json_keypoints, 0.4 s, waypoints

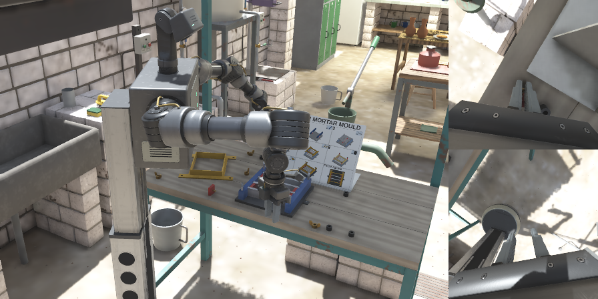R 401 -200 1072, 0 0 -100, 53 -85 0, 32. L 451 680 882, 25 -4 -97, -13 -99 0, 7. Base. Camera 296 -1504 1933, -4 90 -43, 100 4 1
{"right": {"points": [400.9, -200.0, 1192.2, 387.5, -177.8, 1072.2, 415.2, -221.7, 1072.3]}, "left": {"points": [421.6, 684.2, 998.5, 449.4, 666.5, 882.3, 452.8, 693.3, 882.2]}, "base": [0.0, 0.0, 0.000]}

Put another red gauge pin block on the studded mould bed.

{"left": {"points": [427.5, 651.9, 1084.4, 458.3, 644.2, 968.2, 456.8, 664.2, 968.2]}, "base": [-0.2, 0.0, 0.000]}
